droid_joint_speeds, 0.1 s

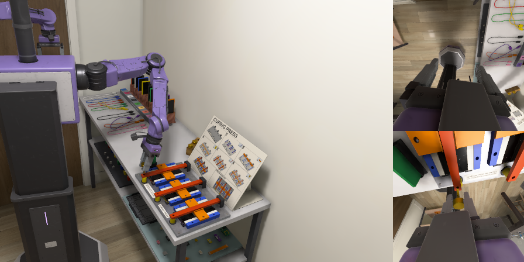R joints 104 64 -71 126 102 -64 -87, -131 -420 82, -7 30 -95, -98 -22 1, 26. L joints 142 -13 38 67 12 -90 67, 515 -46 374, 0 0 -100, 0 -100 0, 94. Torso joints 829. Base. Camera -1299 -196 923, 82 -32 -48, -32 -94 9

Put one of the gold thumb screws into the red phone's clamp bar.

[0.00, 0.05, 0.06, -0.04, 0.00, 0.07, -0.02, 1.00, 0.00, 0.00, 0.00, 0.00, 0.00, 0.00, 0.00, 0.00, 0.000, 0.000, 0.000, 0.00]
